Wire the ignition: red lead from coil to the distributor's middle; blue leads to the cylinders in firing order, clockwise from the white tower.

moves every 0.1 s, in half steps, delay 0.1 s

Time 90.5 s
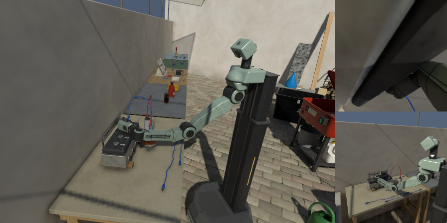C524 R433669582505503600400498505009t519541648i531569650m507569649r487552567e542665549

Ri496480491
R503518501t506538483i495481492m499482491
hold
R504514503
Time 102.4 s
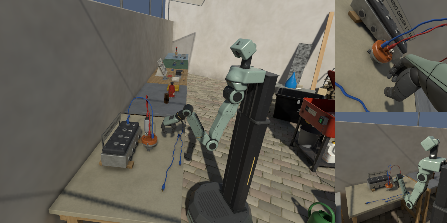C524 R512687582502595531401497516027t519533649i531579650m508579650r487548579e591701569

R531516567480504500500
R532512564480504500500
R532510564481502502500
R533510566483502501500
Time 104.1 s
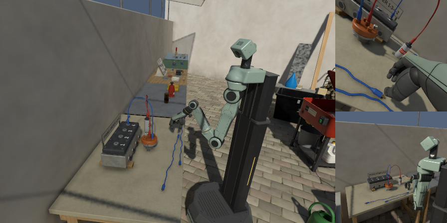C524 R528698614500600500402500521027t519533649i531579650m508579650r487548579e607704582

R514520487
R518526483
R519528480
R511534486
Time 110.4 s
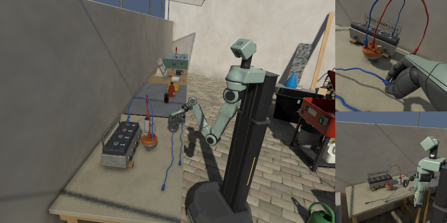C524 R521687604491593464401494510010t519539649i531568650m508568650r487552567e600702591

R469470477462508509500
R467474476462508509500
R467478476462506509500
R467480476462506509500
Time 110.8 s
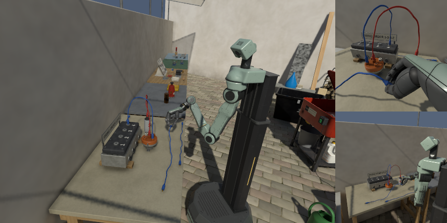C524 R515680598484580443402492516010t519539649i531568650m508568650r487552567e599702592

R467482476462508509500
R464482475462508509500
R463484473464508508500
R463486473464508508500
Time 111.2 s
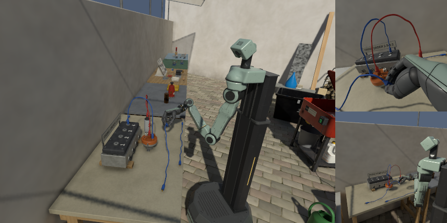C524 R507675592476560423403492523010t519539649i531568650m508568650r487552567e601702590

R460488472463508511500
R457490469463508511500
R456494468462508509500
R451498466464508508500
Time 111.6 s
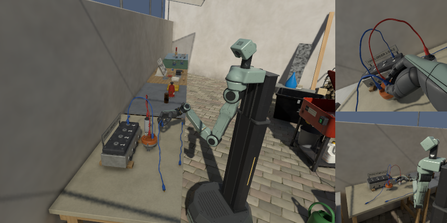C524 R496671584468532411405494531010t519539649i531568650m508568650r487552567e604704585

R448506465464508508500
R454518468468508508500
R466530474476508505500
R480534485484506503500
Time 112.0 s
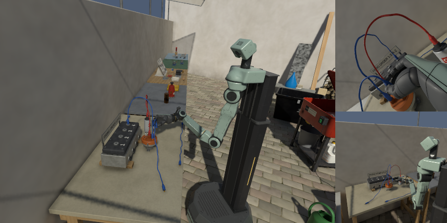C524 R487671577464509407407497536010t519539649i531568650m508568650r487552567e606704582

R493532494
R500520500498502501500
hold
hold
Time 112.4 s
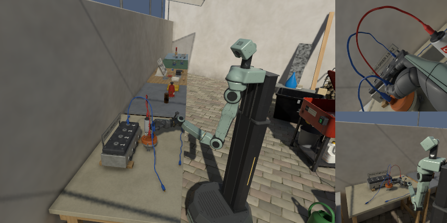C524 R484677576461502408408498539010t519539649i531568650m508568650r487552567e608705580

hold
hold
hold
R498508501502500504500
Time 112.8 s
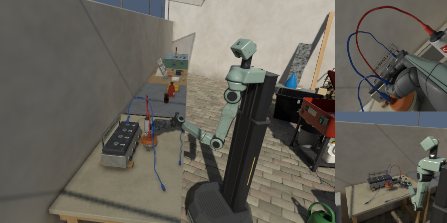C524 R484677576461502408408498539010t519539649i531568650m508568650r487552567e608705580

R496516502503500505500
R498516501
R500512500
R500508500
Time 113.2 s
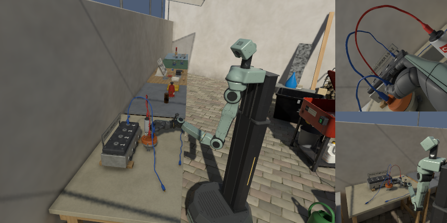C524 R484680576461502408408496539010t519539649i531568650m508568650r487552567e609705580

R500508500
hold
R500504500
hold
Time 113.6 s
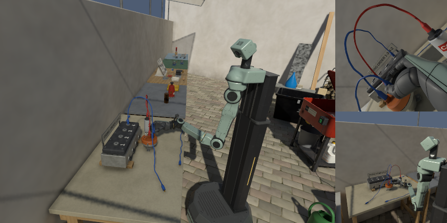C524 R484681576461502408408496539010t519539649i531568650m508568650r487552567e609705579

hold
R502508499t502525492i498486495m500488495
R502516499t504537485i496480492m499483491r500500501
R502524499t504539483i496479491m498481490
R500528500t504540483
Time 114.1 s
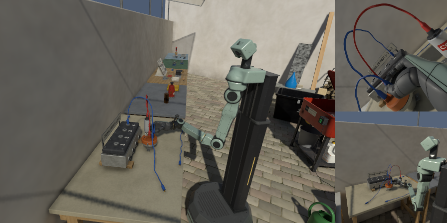C524 R484682576461502408408496539010t520540649i531568650m509568650r487552567e609705579

Rt503539483i496478490m500480489
R501516497t503540481i494479491m505482490r500500499
hold
R500510496
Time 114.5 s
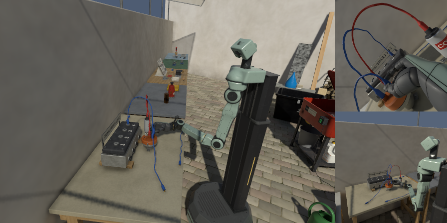C524 R484684576461501408408495539009t524541649i534569651m506568650r487552568e610705579

hold
Rt498539482m495480489
R500506496t498540481m495479489
R500514496t498541480i496477490m495479488
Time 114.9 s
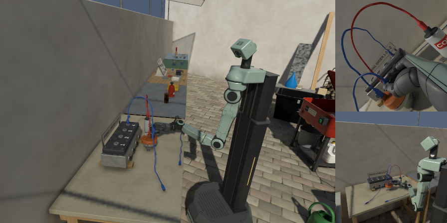C524 R484685576461501408408495539009t526541649i531570651m510568650r487552567e610705579

R501520493t499541480
Rm499480489
R501514493
R501508493t499542480i494476490
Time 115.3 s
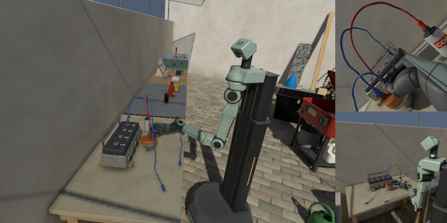C524 R484686576460501408408495539008t527542649i532570651m511568649r487552567e610705579

hold
hold
R499504494t498540481i494477490m496481490
R499502494t498537483i494479491m496482491
R499498494t498534485i494480492m496484492
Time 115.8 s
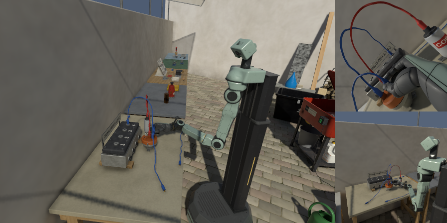C524 R484686576461502408408495539008t527542649i533570651m511568650r487552567e610705579

R501496493t498533486i494481492
R501496493t498531487m498485493
hold
Rt500530488i498481493
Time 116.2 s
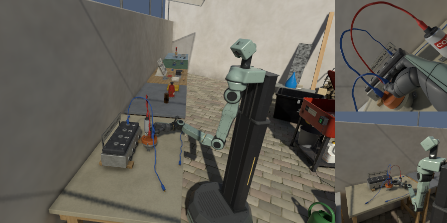C524 R484685576460502408408496539009t524542649i530570651m508569650r487552567e610705579

Rt500529488i498482493
hold
Rm499486493
R501500497500500500500
hold
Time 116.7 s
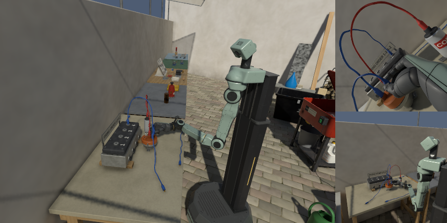C524 R484685576461502408408496539009t524542649i531570651m508569650r487552567e610705579

R501500497
hold
Rt500519494i498488496m500490496
R500500496t500505499i500497499m500498499
R499500494498498501500t500499500i500501500m500501500
hold
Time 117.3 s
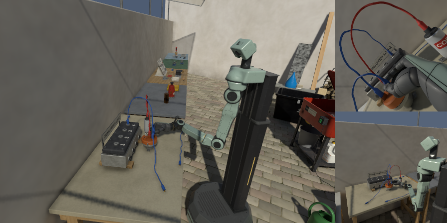C524 R484685576460502408408495539011t525540649i531571651m508570650r487552567e610705579

Ri500501500
R500500496t500500499i500501500m500501500
Rt500497500i499504500m499503500
Rt498493500i499508499m500508500r500498504
Rt496493500m500510500r500498506
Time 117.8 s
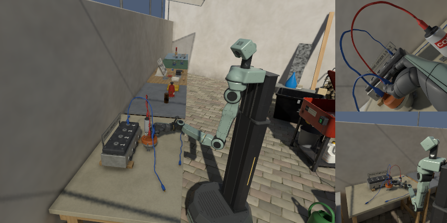C524 R484685576461501408408495539015t525539649i531574651m508572650r487552567e610705579

Rt496497500i500504499r500499506
Ri501500500m501501500r500499507
Rr500499506
Rt499500500i500499500m500497500r500499505
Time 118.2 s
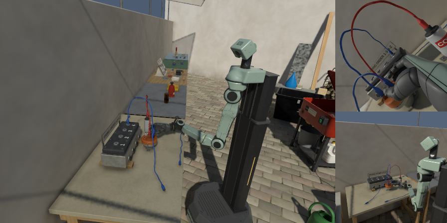C524 R484685575461501408408495539029t521533649i530580650m508581650r487550574e610705579

hold
R503498507t499500500
R513494527
R521480545502500499500
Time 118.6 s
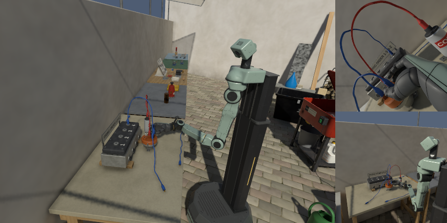C524 R485685576461501408408495539026t520533649i530579650m508579650r487549579e610705579

R531454547506498499500
R539438526511496499500
R545448472520494500500
R550464423528490498500
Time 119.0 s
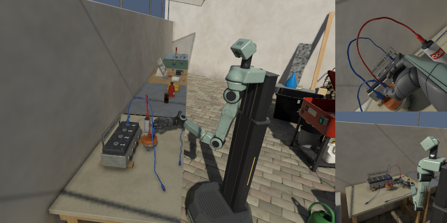C524 R491676584462506408408494538026t519533649i530579650m508578650r487549579e609705581

R548476400532490498500
R540486397535490499500
R530492400537488498500
R519494400536488496500
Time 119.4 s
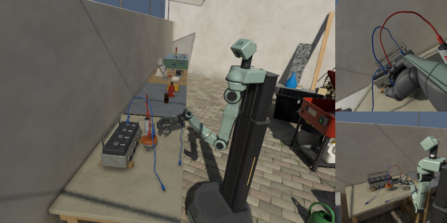C524 R501672565468528410405487530026t519533649i530579650m508578650r487549579e616705576

R509498401536488496500
R501500402536488496500
R493502406536486496500
R486506409536486496500
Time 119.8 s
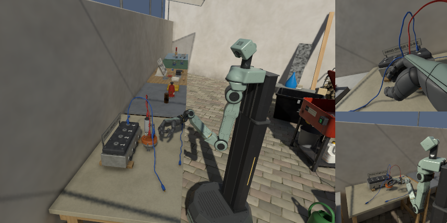C524 R505672544476553419403483517026t519533649i530579650m508578650r487549579e613705575

R482508409537488498500
R480508410536488496500
R480508410536486496500
R479510408536486496500
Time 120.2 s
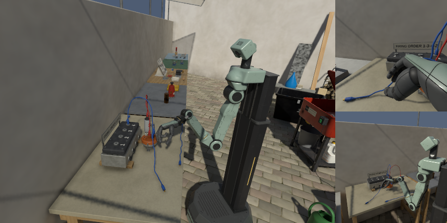C524 R502675525485574434402483503026t519533649i530579650m508578650r487549579e598703571

R479510408534486497500
R480510406534486497500
R481514403537486498500
R484518401537486498500
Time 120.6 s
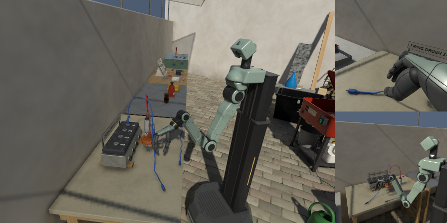C524 R497678505493589456402487489026t519533649i530579650m508578650r487549579e583697559

R487522398535486499500
R491528396532486498500
R499540399530486499500
R506548409529488500500
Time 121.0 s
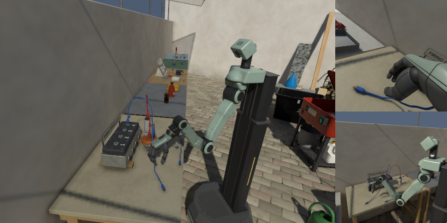C524 R495684484498598481403494475026t519533649i530579650m508578650r487549579e575689542

R509550430522492501500
R507548453513494500500
R504544476506496499500
R499532494
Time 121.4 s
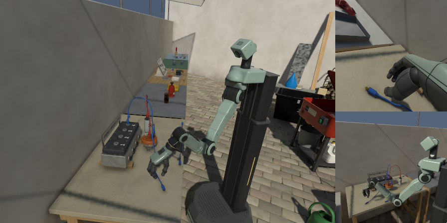C524 R497694468500600499405499468026t519533649i530579650m508578650r487549579e576685532

R500516500
R500506500
hold
R500500500500500500500
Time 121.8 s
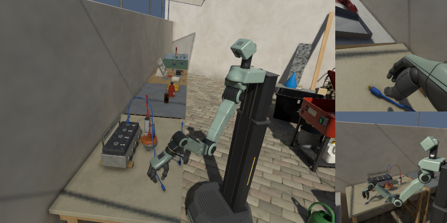C524 R497699467500600500406500467026t519533649i530579650m508578650r487549579e577686533

hold
hold
R514520496
R527538492
R529548491
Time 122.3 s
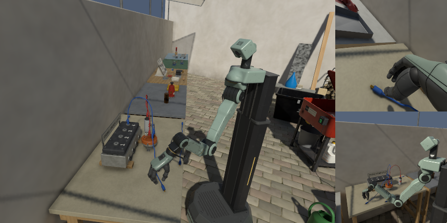C524 R499702467500600500406500467026t519533649i530579650m508578650r487549579e578687533

R522546494
R512538497502500499500
R504526498
R500512500
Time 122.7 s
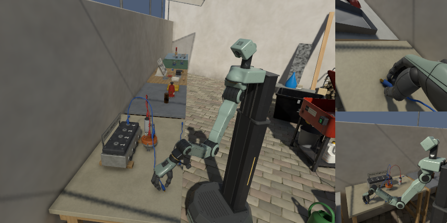C524 R503710465500600500406500467026t519533649i530579650m508578650r487549579e583690535

hold
Rt500504500i500496500m500497500
Rt500506500i500494500m500495500
Ri500494500
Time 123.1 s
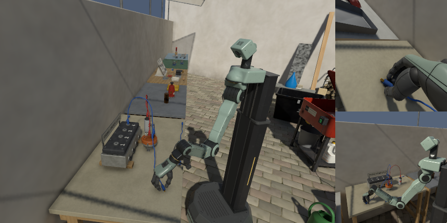C524 R503711465500600500406500467024t519534649i531577650m508577650r487549579e583691535

Rt500507500i500494500m500495500
Rt500507499i500494500m500495500
Rt500508499i500494500m500495500
Rt500504499m500495500
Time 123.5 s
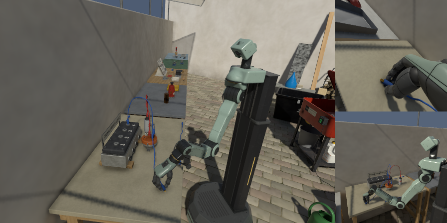C524 R503711465501600500406501467014t519538650i531570651m508571650r487549579e583690535

Rt501507498i500497499m500499499
Rt501512497i499496498m500498498r500500498
Rt502517495i499494497m500496497r500500496
Rm500494497
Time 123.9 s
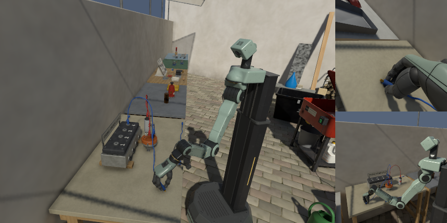C524 R503711465500600500406500467012t519539649i531568650m508570650r487549578e583690535

Ri499493498r500500497
Rr500500497
Rr500500497
Rr500501497
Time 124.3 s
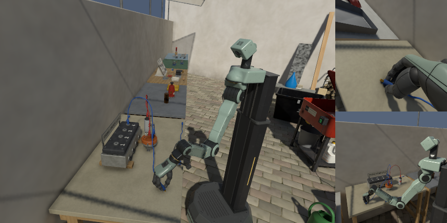C524 R503711465500600500406500467011t519539649i531568650m508570650r487549574e583691535

Rt502516495i498493497r500501497
R498486501501500502500t502521493i498490496m499491496r500501497
R497458504r500501497
R490434520509498505500t503521493
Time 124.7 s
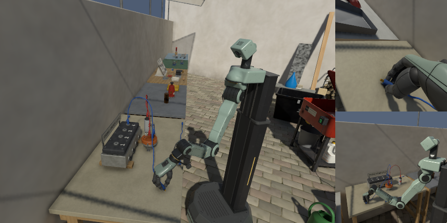C524 R503708466500600501406500467010t519540649i531568650m508570650r487550570e583690535

R478426543519496511500r500501498
R468432564525496515500
R458446575527498516500
R452456580530498517500
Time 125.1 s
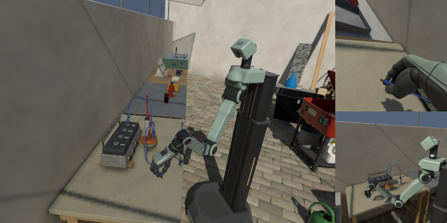C524 R497694477491599514407496464010t519540649i531568650m508570650r487551568e579687533

R448456577533496518500
R448456573535496519500
R449458570535496519500
R453462569535496519500
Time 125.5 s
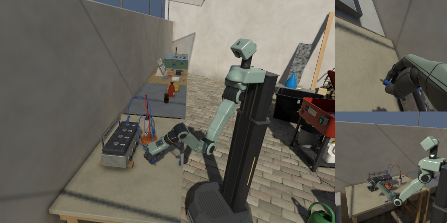C524 R485684494477590537408493460010t519540649i531568650m508570650r487551567e575686534

R453464569535496519500
R452464567534494520500
R453466564534494520500
R455466563535492519500
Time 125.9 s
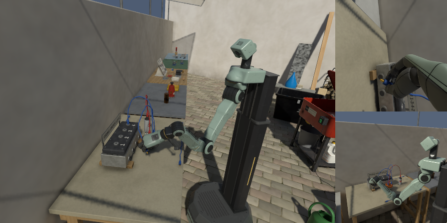C524 R473675510463574557411491455010t519540649i531568650m508570650r487551567e573685536

R455468563534492517500
R454468566533490518500
R453468569533490518500
R452468571534490520500
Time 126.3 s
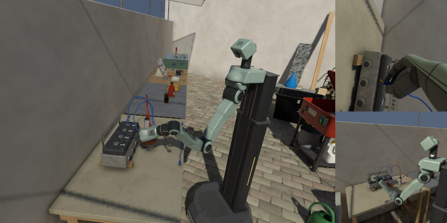C524 R462667525451552570416492447010t519540649i531568650m508570650r487551567e572687541

R448470573534488520500
R445474575531488519500
R440476579531488519500
R434486580531488519500
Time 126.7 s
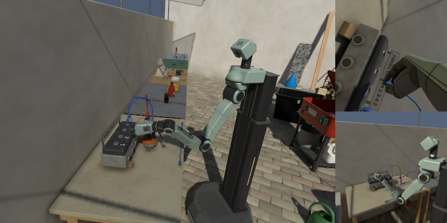C524 R450659541439526575421494438010t519540649i531568650m508570650r487551567e571689548

R431494579528490518500
R438506569522492514500
R450520554516494510500
R469528532510496506500t504521494i497489496r500501500
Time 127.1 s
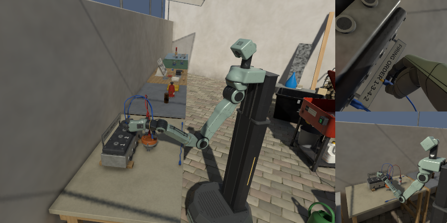C524 R435658557433505574426498433010t519540649i531568650m508570650r487551567e569690557

R486532513
R497524504501498502500
R500512500
hold
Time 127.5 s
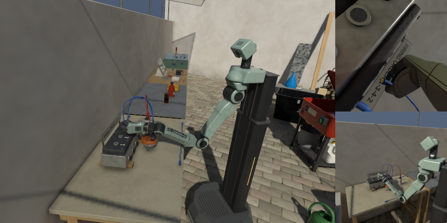C524 R432663560432500573427499432010t519540649i531569650m508570650r487552567e570691560

hold
hold
R501508497496500497500
R499516498496500495500
R499518498
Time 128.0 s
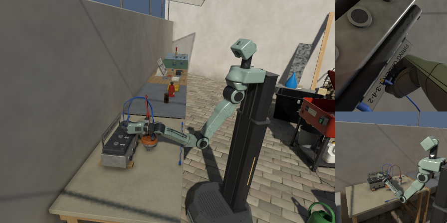C524 R432664560432502573427498432010t519540649i531569650m508570650r487552567e570691560

R500514500
R500510500
R500506500
R500504500
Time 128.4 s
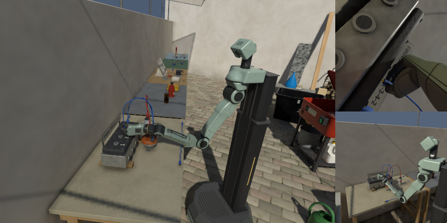C524 R432667560432503573427499432010t519540649i531569650m508570650r487552567e571692560

R500504500
hold
hold
R504508503t505524491i498486495m500489495
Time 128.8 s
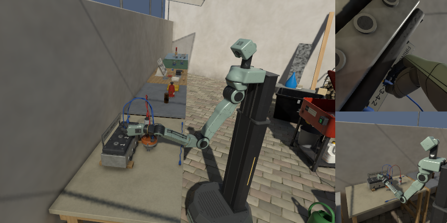C524 R432667560432503573427499432010t519540649i531569650m508570650r487552567e571692560

R504516505t506536485i497481492m499483492
R504526505t507538483i496479491m499482491
R502534504
Rt506538483i495478490
